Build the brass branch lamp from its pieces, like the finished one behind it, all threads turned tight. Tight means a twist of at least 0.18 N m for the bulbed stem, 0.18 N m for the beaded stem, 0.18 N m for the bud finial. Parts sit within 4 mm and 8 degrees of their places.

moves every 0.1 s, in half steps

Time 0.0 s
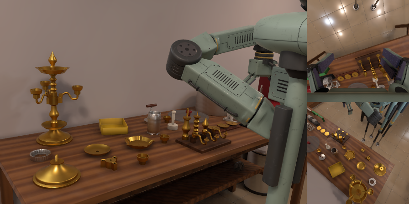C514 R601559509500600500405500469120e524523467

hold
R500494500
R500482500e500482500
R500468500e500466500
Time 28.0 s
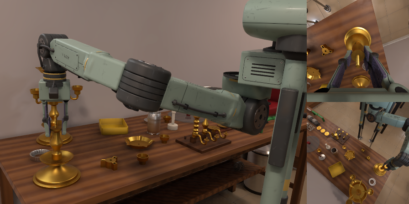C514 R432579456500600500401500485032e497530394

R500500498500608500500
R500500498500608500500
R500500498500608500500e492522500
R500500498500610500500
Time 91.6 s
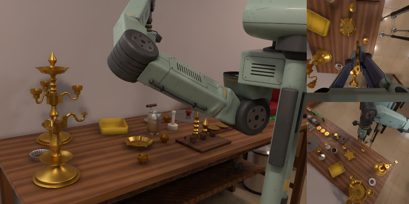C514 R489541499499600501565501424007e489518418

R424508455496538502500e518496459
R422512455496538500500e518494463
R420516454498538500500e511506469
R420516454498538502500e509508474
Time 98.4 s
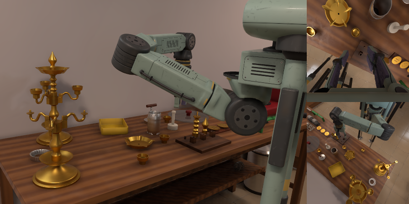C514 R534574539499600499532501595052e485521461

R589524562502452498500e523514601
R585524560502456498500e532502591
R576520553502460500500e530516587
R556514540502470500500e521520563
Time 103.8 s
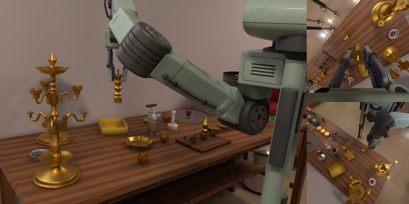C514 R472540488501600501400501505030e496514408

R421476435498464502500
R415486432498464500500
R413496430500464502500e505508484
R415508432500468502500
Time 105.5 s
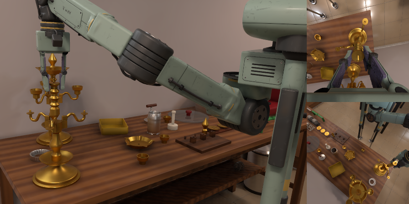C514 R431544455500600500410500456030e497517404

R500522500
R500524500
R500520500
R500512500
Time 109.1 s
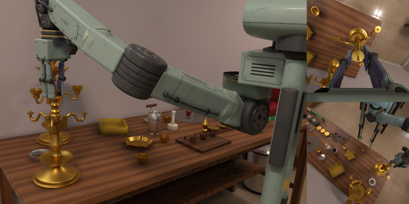C514 R431550455500600500445500416030e494525402

hold
hold
R500502500500500500512
hold
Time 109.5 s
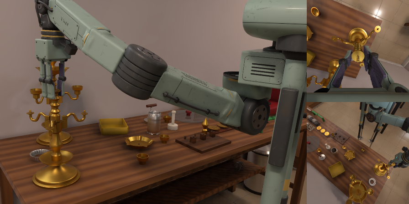C514 R431550455500600500445500416034e494525402

hold
hold
hold
hold
R500500500500476500500
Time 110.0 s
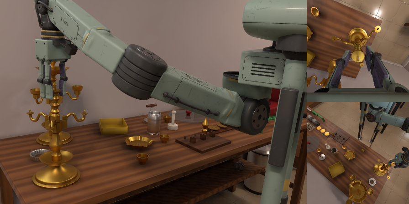C514 R431550455500600500447500415042e494525401

R500500500500432500500
R500500500500400500500
R500498500500390500500
R500498500500388500500
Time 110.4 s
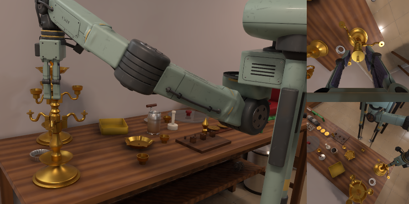C514 R431550455500600500517500401042e496522401

R500500500500390500500
R500500500500390500500
R500500500500390500500
R500498500500390500500e516472501
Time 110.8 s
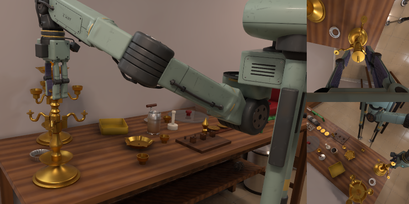C514 R431550456500600500585500447042e497518402

R500500500500390500500
R500500498500392500500
R500500500500390500500
R500498500500388500500e504496500
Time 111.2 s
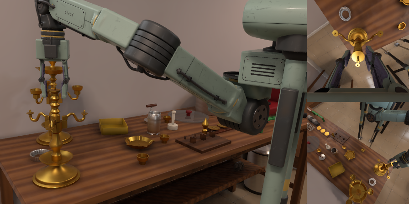C514 R431550455500600500597500526042e500512402

R500498500500392500500
R500500500500390500500e504498498
R500500500500392500500e500502498
R500502500500390500500
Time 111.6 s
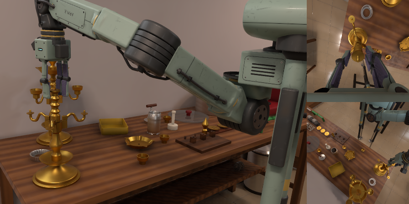C514 R431550455500600500547500588042e500512402

R500500500500388500500e498504498
R500498500500388500500
R500502500500390500500e498504500
R500500500498390500500e500502500
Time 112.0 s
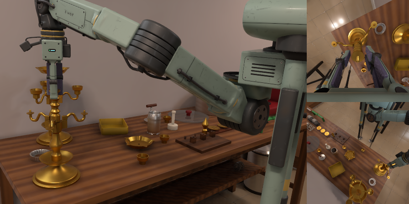C514 R431550455500600500465500594042e501512402

R500500500500390500500e500500500
R500498502500390500500e500502500
R500500500500390500500
R500500500500390500500e498502500
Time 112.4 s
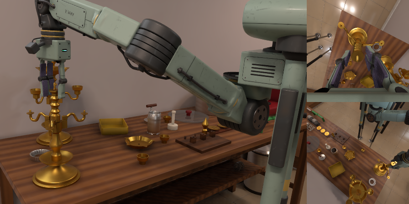C514 R431550455500600500407500538042e501512402

R502500500500390500500
R500502500500392500500
R500500500500390500500e504490502
R500500500500412500500e494508498
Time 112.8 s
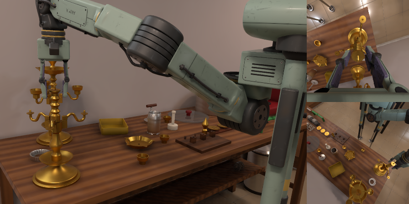C514 R431550455500600500409500460042e502510403

R500500500500456500500
R500500500
hold
R500500500500502498473
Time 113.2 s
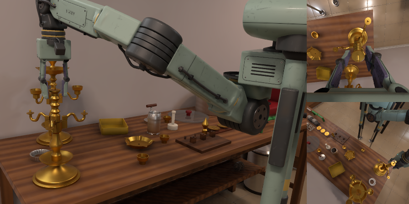C514 R431550455500600500413500450042e501511402

hold
R500500500500500500500
hold
hold
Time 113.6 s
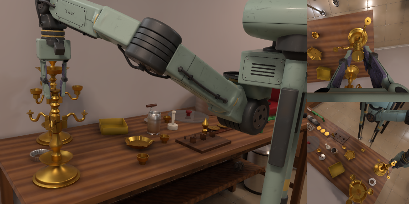C514 R431550456500600500413500451030e501511403

R500500500
hold
hold
R500500500500524500500
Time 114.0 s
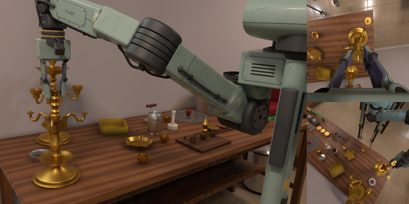C514 R431550456500600500412500453030e501511403

R500500500500568500500
R500500500500600500500
R500500500500612500500
R500500500502608500500
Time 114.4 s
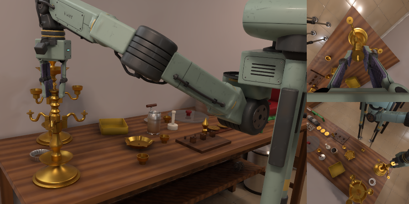C514 R431550456500600500403500524030e499515402

R500500500502608500500
R500500500500610500500
R498500500500608500500
R498500500500612500500
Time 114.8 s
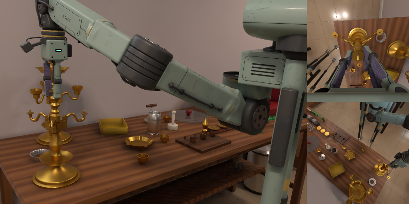C514 R431550455500600500451500587030e497520401

R498500500500610500500
R498500500500612500500e496508500
R498500500500612500500e500502500
R498500500500610500500
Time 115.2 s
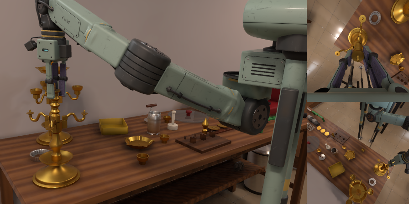C514 R431550455500600500532500595030e496522401

R498500502500610500500e498502502
R498500502500610500500e502492502
R498500502500612500500
R498500502500612500500
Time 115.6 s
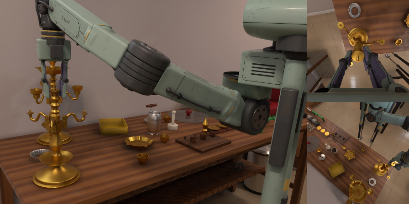C514 R431550455500600500592500540030e496522401

R500500502500610500500e502494500
R500500502500610500500
R500500502500610500500e498502502
R500500502500608500500e504492502
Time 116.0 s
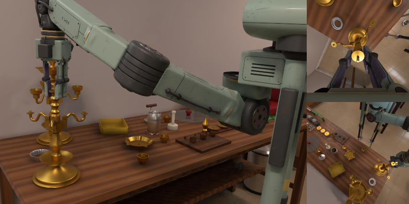C514 R431550455500600500592500460030e495523401

R500500502500610500500
R500500502500610500500
R500500502500608498500e504494500
R500500502500610500500
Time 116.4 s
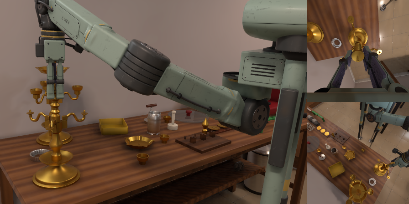C514 R431550455500600500532500405030e496522401

R500502500500612500500e498504500
R500502500500610500500
R500502500500608500500
R500502500500586500500
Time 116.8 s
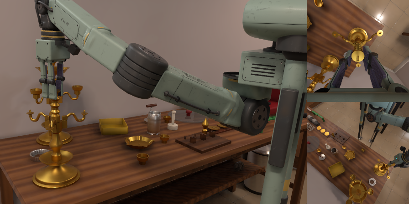C514 R431550455500600500454500411030e495524401

R500500500500544500500
hold
hold
R500500500500498500512
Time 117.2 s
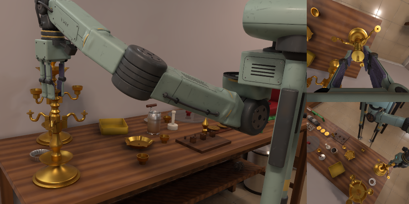C514 R431550455500600500445500417030e494525402

hold
R500500500500500500500
hold
R500500500500492500500
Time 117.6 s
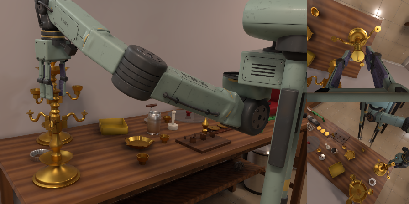C514 R431550456500600500445500416042e494525402

R500500500500454500500
R500500500500412500500
R500500500500392500500
R500500500500392500500
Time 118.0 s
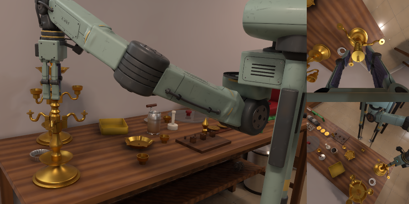C514 R431550455500600500506500400042e495523401

R500500500500390500500
R500500500500388500500
R500500500500390500500
R500500500500390500500
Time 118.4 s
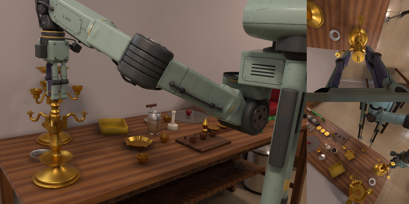C514 R431550456500600500578500437042e497519401

R500500498500388500500e514472501
R500500500502390500500
R502498500500390500500
R500500500500388500500
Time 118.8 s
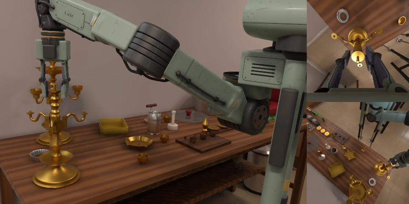C514 R431550455500600500599500516042e500513402

R500500500500390500500e502496500
R500500500500392500500
R500500500500388500500e498506498
R500498500500388500500
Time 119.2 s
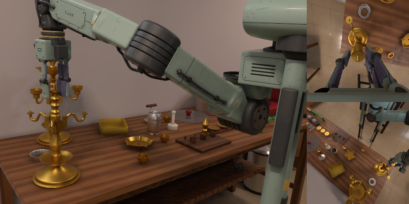C514 R431550455500600500555500584042e500512402

R500500500500392500500e498502500
R500500500500390500500e498504498
R500500500500388500500e500500500
R500500500500390500500e498502500
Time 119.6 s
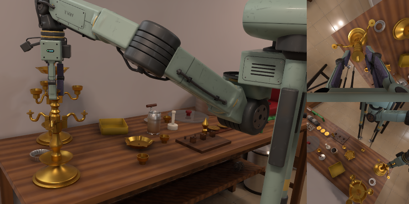C514 R431550455500600500475500597042e500512402

R500500500500390500500
R500500500500390500500e500498502
R500500500500390500500e498502500
R500500500500392500500e500498500
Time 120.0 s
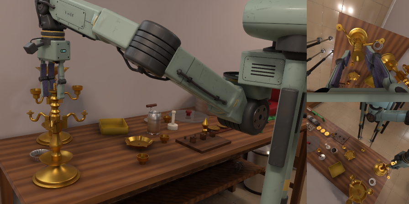C514 R431550455500600500412500547042e500512402

R500500500500390500500e498502500
R502500500500390500500
R500500500500388500500
R500498500500396500500e506486504
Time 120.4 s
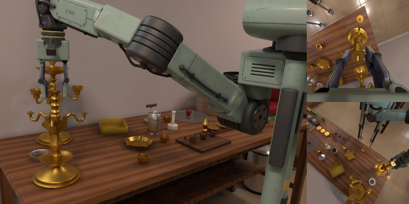C514 R431550455500600500406500467042e502510403

R500500500500436500500
R500502500500478500500
hold
R500500500500500500473
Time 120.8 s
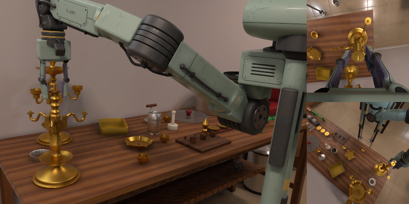C514 R431550455500600500413500450042e502510403

hold
R500500500
hold
hold
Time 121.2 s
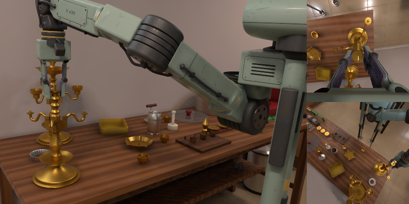C514 R431550456500600500413500450030e502510403

hold
hold
hold
R500500500500508500500
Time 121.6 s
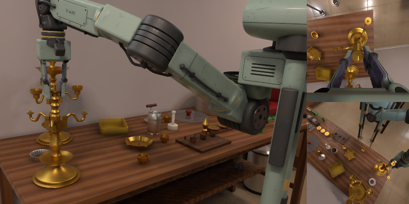C514 R431550456500600500413500451030e502510403

R500500500500546500500
R500500500500588500500
R500500500500606500500
R500500500500610500500
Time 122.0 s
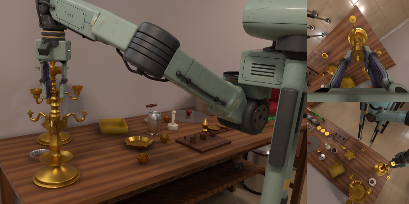C514 R431550455500600500401500514030e500513402

R500500500500608500500
R500500500500608500500
R498500500500612498500e484530501
R498500500500610498500
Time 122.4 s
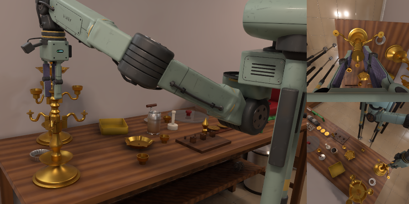C514 R431550455500600500442500582030e497519401

R500500500500608498500
R500500500500610500500
R498500500500612500500e496504502
R498500500500610500500e500496502
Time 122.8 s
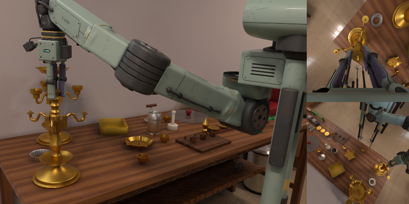C514 R431550455500600500521500598030e496522401

R498500502500610500500
R498500502500612500500e496506502
R500500502500612500500e502492502
R500500502500610500500
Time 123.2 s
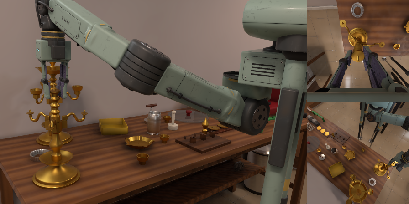C514 R431550455500600500587500550030e496522401

R500500502500610500500
R500500502500610500500e502496500
R500500502500610500500
R500500502500612500500
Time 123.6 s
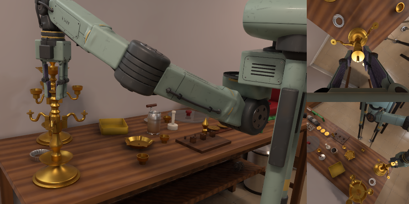C514 R431550455500600500596500470030e496522401

R500500502500610500500e500496502
R500500502500612500500e506488500
R500500502500612500500
R500500500500610500500e496506500
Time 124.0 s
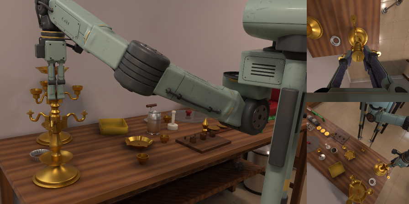C514 R431550455500600500542500409030e495523401

R500500500500610500500e504494500
R500500500500612500500
R500500500500610500500
R500500500500604500500
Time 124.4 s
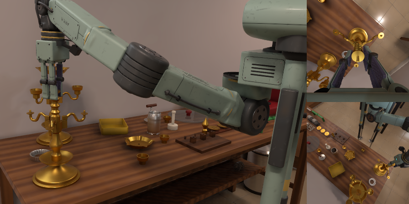C514 R431550455500600500462500408030e495524401

R500500500500564500500
hold
R500500500
hold
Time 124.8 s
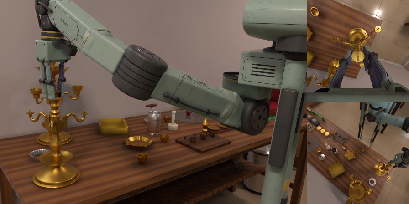C514 R431550455500600500445500416030e494525401

R500500500500500500512
hold
hold
hold
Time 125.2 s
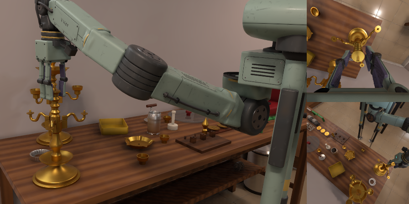C514 R431550455500600500445500416042e494525401

R500500500500492500500
R500500500500456500500
R500500500500416500500
R500500500500394500500
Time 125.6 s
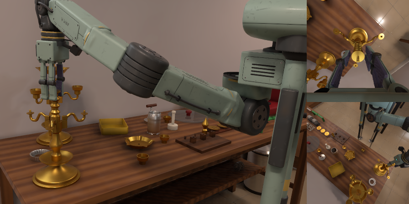C514 R431550455500600500485500401042e495524401

R500498500500390500500e512474499
R500500500500394500500
R500498500500396500500
R500500500500392500500
